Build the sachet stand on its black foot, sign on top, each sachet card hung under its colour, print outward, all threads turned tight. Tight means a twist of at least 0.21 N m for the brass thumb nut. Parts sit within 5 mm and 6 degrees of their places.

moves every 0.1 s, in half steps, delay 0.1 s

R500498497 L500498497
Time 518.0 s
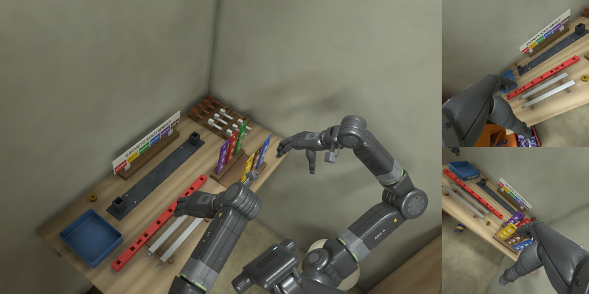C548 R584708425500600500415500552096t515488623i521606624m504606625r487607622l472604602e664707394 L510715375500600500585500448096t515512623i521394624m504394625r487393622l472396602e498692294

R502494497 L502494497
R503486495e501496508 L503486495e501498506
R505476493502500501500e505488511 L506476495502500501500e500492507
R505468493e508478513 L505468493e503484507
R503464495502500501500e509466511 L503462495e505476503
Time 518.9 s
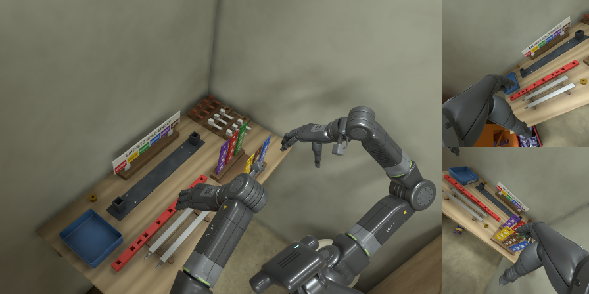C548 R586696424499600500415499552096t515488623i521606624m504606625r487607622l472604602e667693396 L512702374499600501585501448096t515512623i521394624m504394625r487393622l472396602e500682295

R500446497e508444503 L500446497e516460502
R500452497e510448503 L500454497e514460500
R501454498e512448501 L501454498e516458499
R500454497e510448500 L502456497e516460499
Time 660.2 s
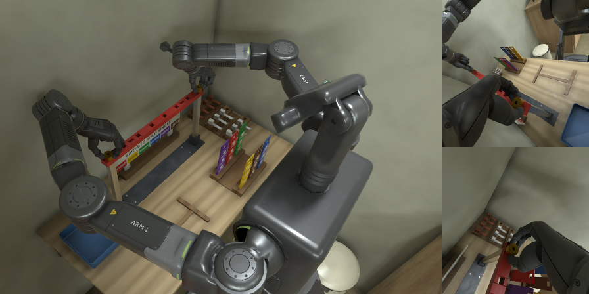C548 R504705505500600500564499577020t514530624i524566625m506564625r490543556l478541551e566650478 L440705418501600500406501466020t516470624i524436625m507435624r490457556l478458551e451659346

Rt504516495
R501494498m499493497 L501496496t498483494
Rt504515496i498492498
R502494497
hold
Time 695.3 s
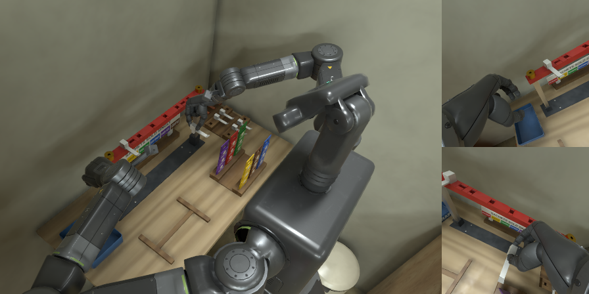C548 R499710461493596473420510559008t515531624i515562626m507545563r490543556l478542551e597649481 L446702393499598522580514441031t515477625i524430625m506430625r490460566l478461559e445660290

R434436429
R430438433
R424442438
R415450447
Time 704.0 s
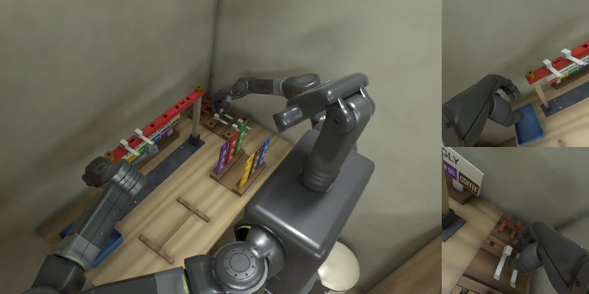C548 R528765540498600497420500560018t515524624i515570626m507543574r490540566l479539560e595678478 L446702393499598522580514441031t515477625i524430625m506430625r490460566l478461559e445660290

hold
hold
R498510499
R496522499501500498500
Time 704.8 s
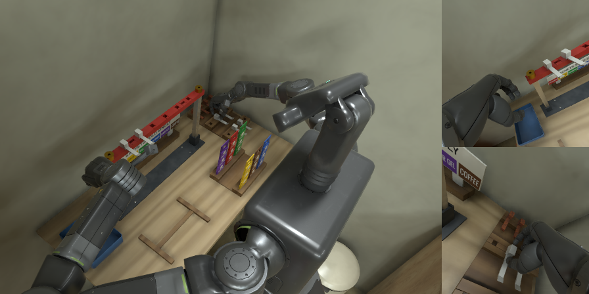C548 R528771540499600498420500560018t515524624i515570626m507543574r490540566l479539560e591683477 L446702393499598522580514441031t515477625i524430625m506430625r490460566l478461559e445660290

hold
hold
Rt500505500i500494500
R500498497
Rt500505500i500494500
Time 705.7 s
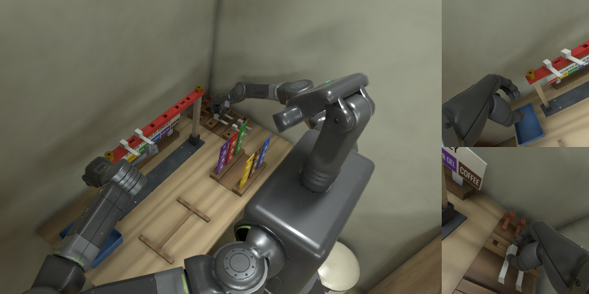C548 R527771540498600498420500560009t515529625i515563626m507543574r490540566l479539560e591683476 L446702393499598522580514441031t515477625i524430625m506430625r490460566l478461559e445660290

Rt502517494i503482493m500500497r500500497l501500497
Rt502521493i503481493l501501497
Ri503480493m500500497r500500497l501501497
R501482498m500500497r500500497
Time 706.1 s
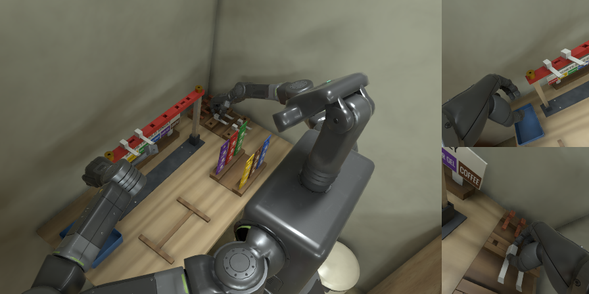C548 R527771540499600498420500560007t515531624i515562625m507544571r490540562l479540556e591683476 L446702393499598522580514441031t515477625i524430625m506430625r490460566l478461559e445660290

R501460498m500500497l500500498
R502436494m500500497r500500497l500500498e528442519
R504418485e540428521
R507402475m500500497r500501497l500501498
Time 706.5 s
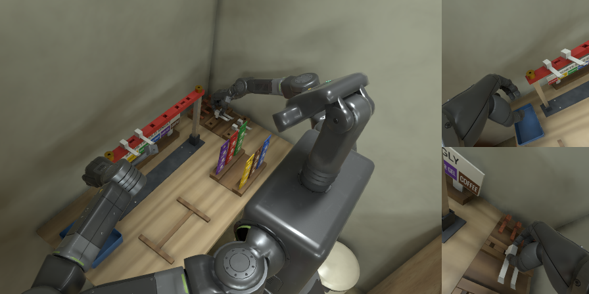C548 R528761540499600498420500560007t515531624i515562626m507544568r490540559l479540554e596673479 L446702393499598522580514441031t515477625i524430625m506430625r490460566l478461559e445660290

R510394465
R512392459m500500497l500501498
R513390457m500500497r499501499
R510392457
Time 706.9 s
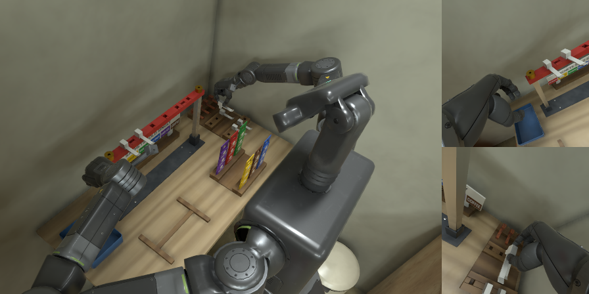C548 R530740532498600498420500560007t515531624i515562626m507544565r490541557l478541552e610660480 L446702393499598522580514441031t515477625i524430625m506430625r490460566l478461559e445660290

R509390456
R504394452m500501499r500501499
R498394448
R485400441
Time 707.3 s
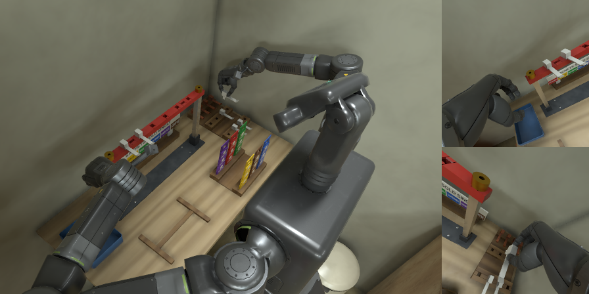C548 R531719523498600498420500560008t515531624i515562626m507545563r490542556l478541551e621655476 L446702393499598522580514441031t515477625i524430625m506430625r490460566l478461559e445660290

R474408432
R461420427e493478502 Le500502500
R449432422
R440444418
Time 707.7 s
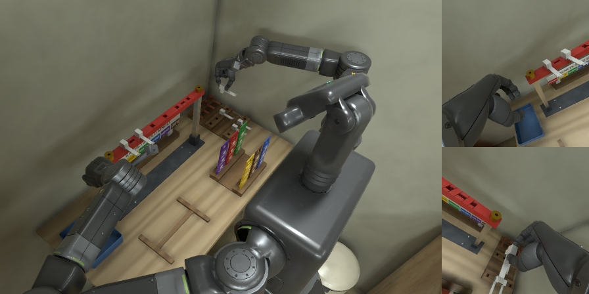C548 R524702509498600498420500560008t515531624i515562626m507545563r490542556l478541551e620651476 L446702393499598522580514441031t515477625i524430625m506430625r490460566l478461559e445660290

R434458416
R428466416
R424476418e431478515
R420482418e417474512
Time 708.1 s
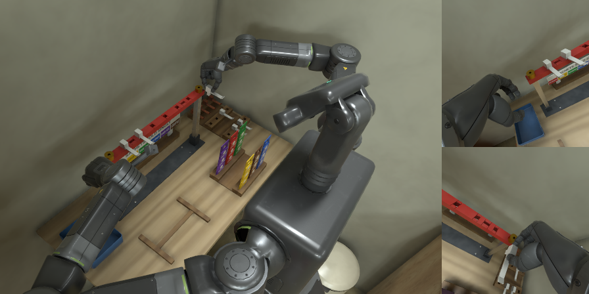C548 R509696493499600498420500560008t515531624i515562626m507545563r490542556l478541551e609647480 L446702393499598522580514441031t515477625i524430625m506430625r490460566l478461559e445660290

R418488419
R420492420
R417494421499498502500
R417494421e402482493
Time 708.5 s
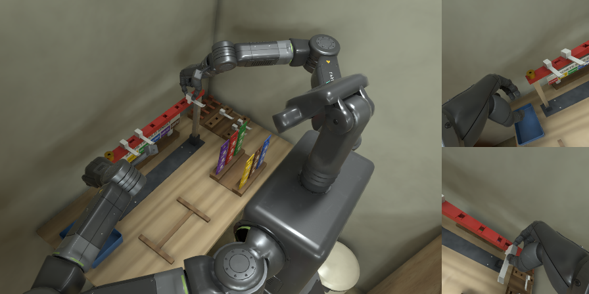C548 R492694478499600498420500560008t515531624i515562626m507545563r490542556l478541551e590644481 L446702393499598522580514441031t515477625i524430625m506430625r490460566l478461559e445660290

R420494420
R420494420
R420494420
R430502431e411496471
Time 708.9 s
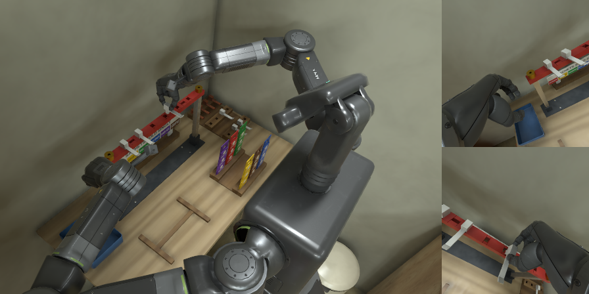C548 R475694462499600497420501559008t515531624i515562626m507545563r490542556l478541551e570641478 L446702393499598522580514441031t515477625i524430625m506430625r490460566l478461559e445660290

R449516448e431500475
R472522471
R491512488
hold
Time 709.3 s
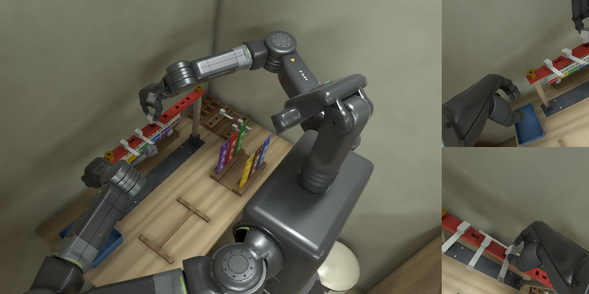C548 R466697455499600498420500559008t515531624i515562626m507545563r490542556l478541551e560641475 L446702392499598522580514441031t515477625i524430625m506430625r490460566l478461559e445660290

hold
hold
hold
hold
R502498501
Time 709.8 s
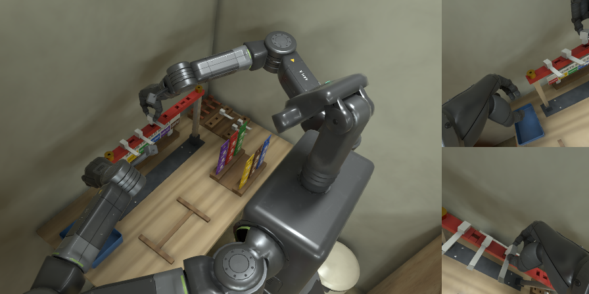C548 R467697455498600498419500559008t515531624i515562626m507545563r490542556l478541551e560642475 L446702392499598522580514441031t515477625i524430625m506430625r490460566l478461559e445660290

hold
hold
R503498500
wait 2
R503500500498500499500
R504504501
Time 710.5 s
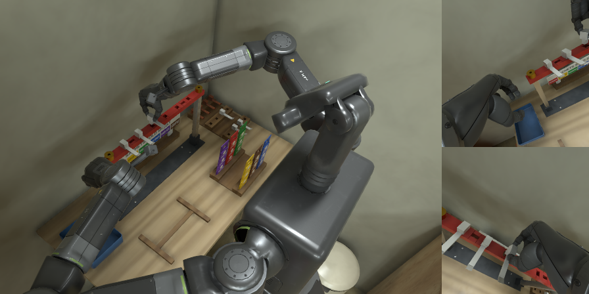C548 R467697455499600497420501559008t515531624i515562626m507545563r490542556l478541551e560642475 L446702392499598522580514441031t515477625i524430625m506430625r490460566l478461559e445660290

R504508501497502498500
R504508498
R502508497
R501508498
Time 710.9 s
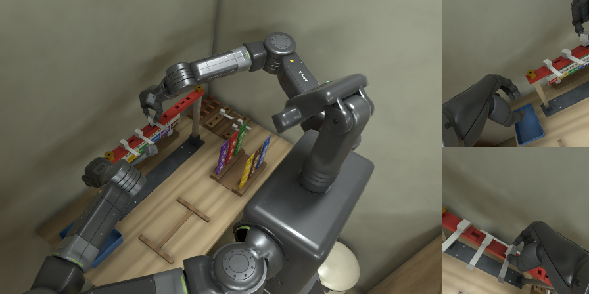C548 R467699455500600496420502560008t515531624i515562626m507545563r490542556l478541551e560643475 L446702393499598522580514441031t515477625i524430625m506430625r490460566l478461559e445660290

R503508500
R503508500
R503508500
R503508500
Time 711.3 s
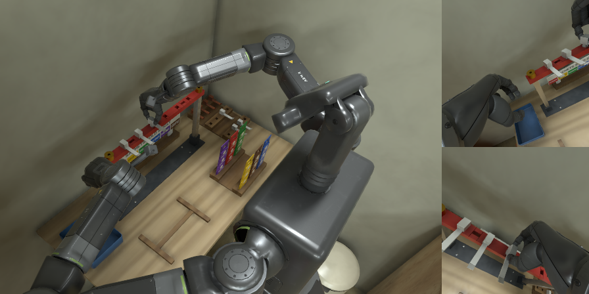C548 R467701455500600496420502560008t515531624i515562626m507545563r490542556l478541551e560644475 L446702393499598522580514441031t515477625i524430625m506430625r490460566l478461559e445660290

R503508500
R503510500
R503508500
hold
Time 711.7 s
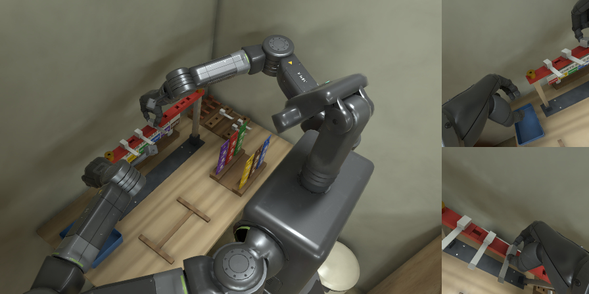C548 R467704455500600496420502560008t515531624i515562626m507545563r490542556l478541551e560645475 L446702392499598522580514441031t515477625i524430625m506430625r490460566l478461559e445660290

hold
Rt501515496i503485495
Rt500505499i501495499
Rt500499500i500501500
Rt500499500i499501500
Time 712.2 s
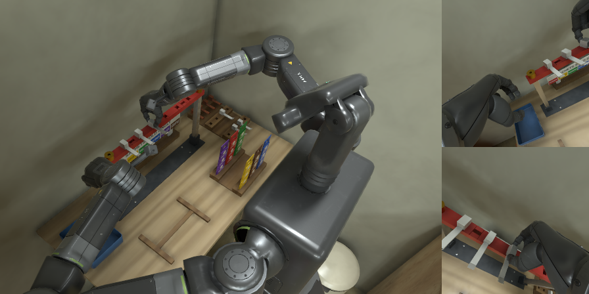C548 R467703455500600496420502560009t515530624i516562626m507545563r490542556l478541551e560645475 L446702392499598522580514441031t515477625i524430625m506430625r490460566l478461559e445660290

Rt500498500i499502500
Rt500498500i500502500
Rt500494500i500507500m500500502r500499501l500499501
Rt500494500i500506500r500497503l501498503
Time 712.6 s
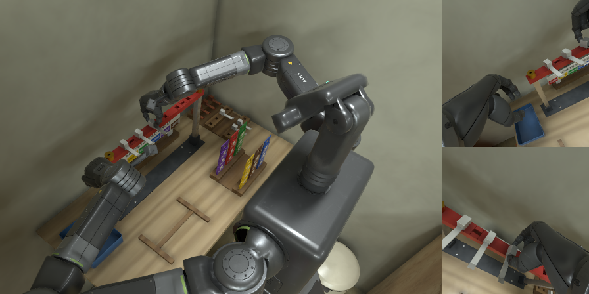C548 R467704455500600496420502560013t515527624i515565626m507545563r490542556l478541551e560645475 L446702392499598522580514441031t515477625i524430625m506430625r490460566l478461559e445660290

Rt500496500i500504500m500498507r500499506l500498505
Rt501500500m499498508r500499505l500499503
R503494500t500501500m499499507l500500502
R503474500m499500505r500500502l501500502
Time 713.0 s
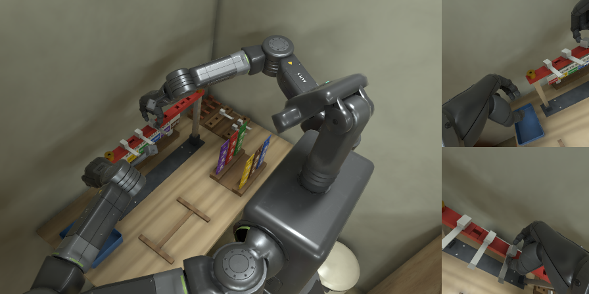C548 R467704455500600496420502560018t515523624i515570626m506543571r490540562l478539555e560645475 L446702392499598522580514441031t515477625i524430625m506430625r490460566l478461559e445660290

R508452503m500500502r500500502
R533454513498500499500m500501502r500500502e533476510
R565474527497500500500r500500502l500500502e564486522
R592500541497500500500r500500502e597502532
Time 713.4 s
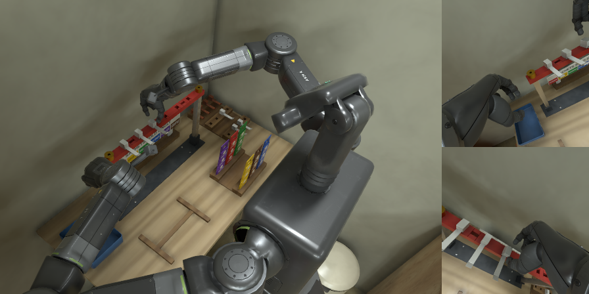C548 R471697457500600495420503560018t515524624i515571626m506543574r490540564l479539557e567641477 L446702392499598522580514441031t515477625i524430625m506430625r490460566l478461559e445660290

R604516548494500501500l500500502e606518529
R609526549e616522524
R607528548496500499500e617524515
R603532547496500499500e619524506
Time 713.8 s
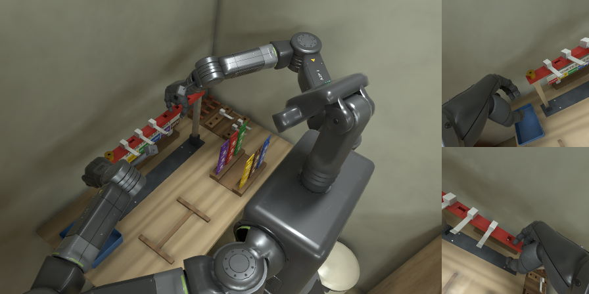C548 R492700466499600493420504560019t515524624i515570626m506544574r490540566l479539559e590645481 L446702393499598522580514441031t515477625i524430625m506430625r490460566l478461559e445660290

R600534550496500499500
R594540555494500501500
R590546560
R583554562496500499500
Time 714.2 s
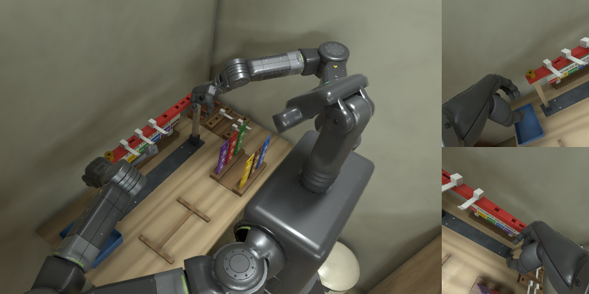C548 R512708476499599489420506560019t515524624i515570626m506544574r490540566l479539559e613651479 L446702393499598522580514441031t515477625i524430625m506430625r490460566l478461559e445660290

R578558566496500499500
R569564571494500501500
R562568573
R553572572497500500500
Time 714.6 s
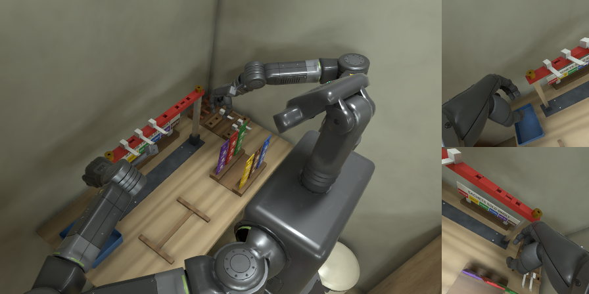C548 R527721490499599486420508559019t515524624i515570626m506544574r490540566l479539559e625655474 L446702393499598522580514441031t515477625i524430625m506430625r490460566l478461559e445660290

R549574574497500500500
R545576576494500501500
R541578577e480508510
R537578577497500500500
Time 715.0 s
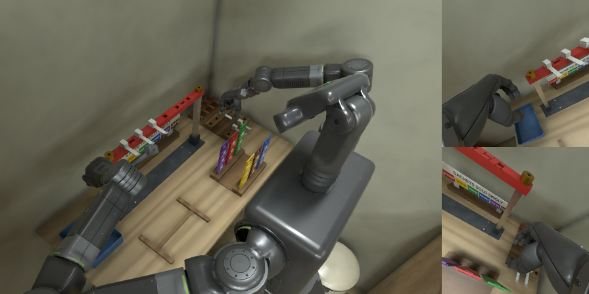C548 R537736505498598482420509559019t515524624i515570626m506544574r490540566l479539559e625657474 L446702393499598522580514441031t515477625i524430625m506430625r490460566l478461559e445660290

R535578575497500500500
R538580575497500500500
R535578573497500500500
R527574554
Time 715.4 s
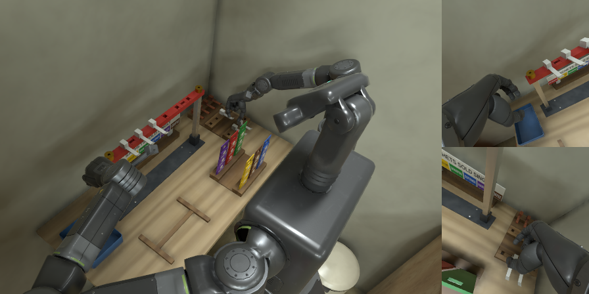C548 R545753520498598479420511559019t515524624i515570626m506544574r490540566l479539559e617663477 L446702393499598522580514441031t515477625i524430625m506430625r490460566l478461559e445660290

R517566531
R509540512
hold
hold
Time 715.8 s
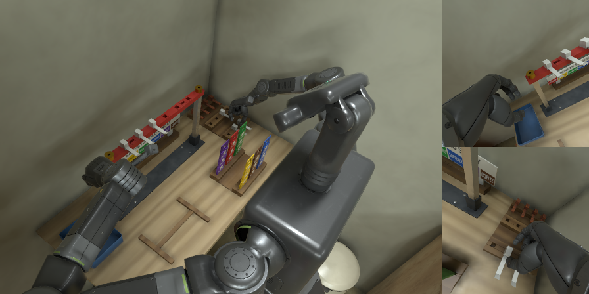C548 R548765527498598479420511559019t515524624i515570626m506544574r490540566l479539559e612670478 L446702393499598522580514441031t515477625i524430625m506430625r490460566l478461559e445660290

hold
hold
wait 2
R498496496
hold
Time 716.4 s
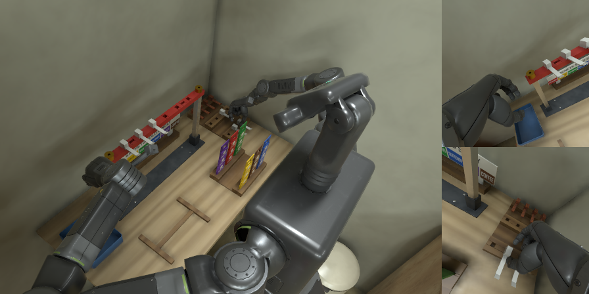C548 R548764526498598479420511559019t515524624i515570626m506544574r490540566l479539559e613669478 L446702393499598522580514441031t515477625i524430625m506430625r490460566l478461559e445660290

hold
hold
R498510499499500502500
R497524498
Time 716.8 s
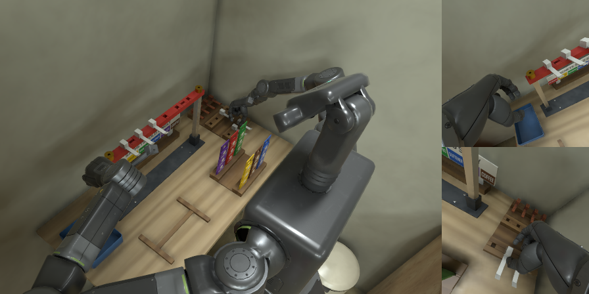C548 R548764526498598479420511559019t515524624i515570626m506544574r490540566l479539559e612670478 L446702393499598522580514441031t515477625i524430625m506430625r490460566l478461559e445660290

R498532496
R498528496
R500518497502502501500
R500506497
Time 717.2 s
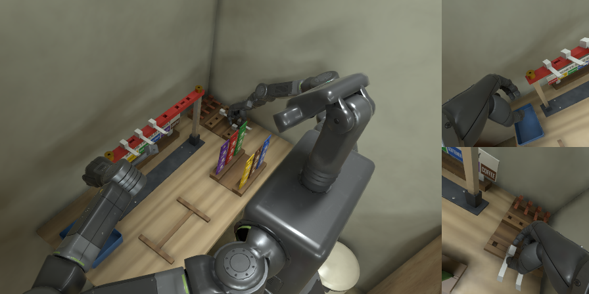C548 R548771526497598478420511559019t515524624i515570626m506544574r490540566l479539559e610674477 L446702393499598522580514441031t515477625i524430625m506430625r490460566l478461559e445660290

hold
hold
hold
Rt500505500i500493499
hold
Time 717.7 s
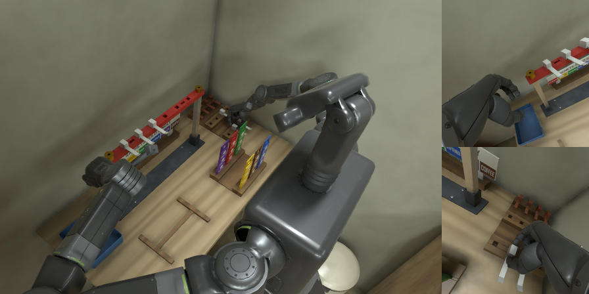C548 R548771526497598479420510559017t515524624i515569626m506544574r490540566l479539559e610675477 L446702393499598522580514441031t515477625i524430625m506430625r490460566l478461559e445660290

Rt500505500
Rt500504500i500496500
Rt500504500i500496500
Rt500501500i500499500
Rt501507498i501493498m500500499r500500499l500500499
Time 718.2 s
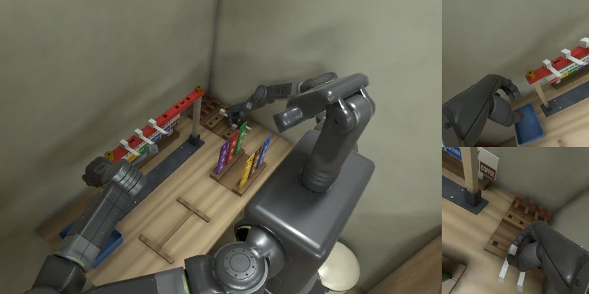C548 R548771526497598479420510559010t515529625i515564626m506544574r490540566l479539559e610675477 L446702393499598522580514441031t515477625i524430625m506430625r490460566l478461559e445660290

Rt501515495i502486495m500500497r500500497l501500497
Rt502519493i503482493
Rm500500497r500500497
Rt501519494i503481493m500500497r500500497l501500498
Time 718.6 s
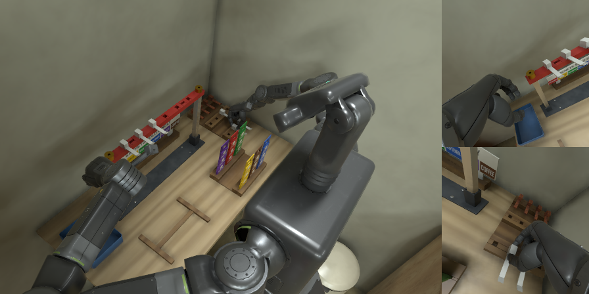C548 R548771526497598479420510559007t515531624i516562625m506544571r490540563l479539557e610675477 L446702393499598522580514441031t515477625i524430625m506430625r490460566l478461559e445660290

Rm500500497l501500498
R500484497m500500497r500500497l500500498
R500460497t502519494m500500497r500500497l500500498
R496436492e521452506
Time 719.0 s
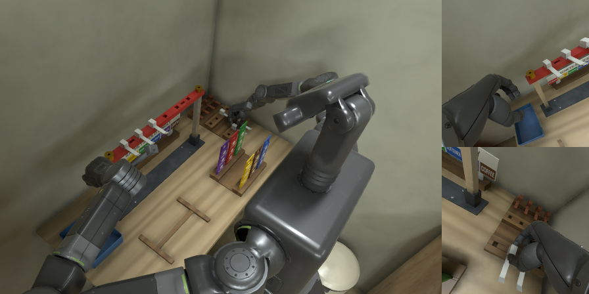C548 R547768526497598479420510559007t515531624i515562625m506544568r490540560l479539554e611672477 L446702393499598522580514441031t515477625i524430625m506430625r490460566l478461559e445660290

R489418481m500500497r500501498l500501498
R478406470
R471402460m500500497r500501498
R466398453
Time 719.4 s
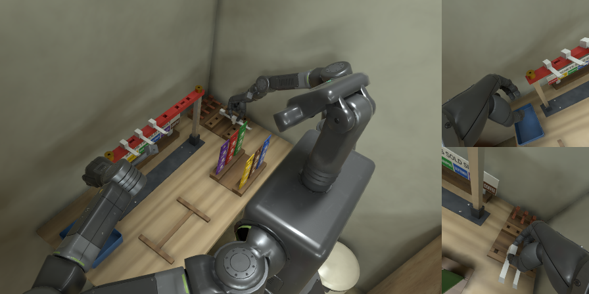C548 R544751521497598479420510559007t515531624i515562625m506544565r491541558l479540552e618661477 L446702393499598522580514441031t515477625i524430625m506430625r490460566l478461559e445660290

R464396449m500501498r499501499l500501499
R465400450
R464398449
R464398449r500502499l500501499
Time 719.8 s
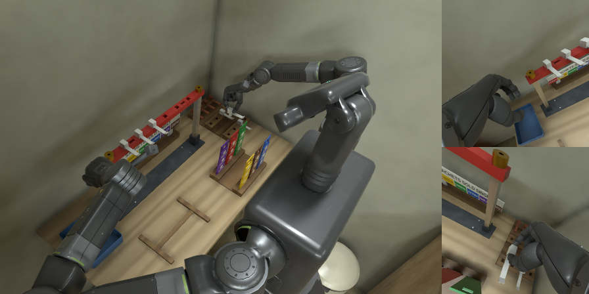C548 R536731512497598479420510559008t515531624i515562625m506545563r490541557l478541551e624655475 L446702393499598522580514441031t515477625i524430625m506430625r490460566l478461559e445660290

R461398449
R456400449
R455406447
R447408444e474476508
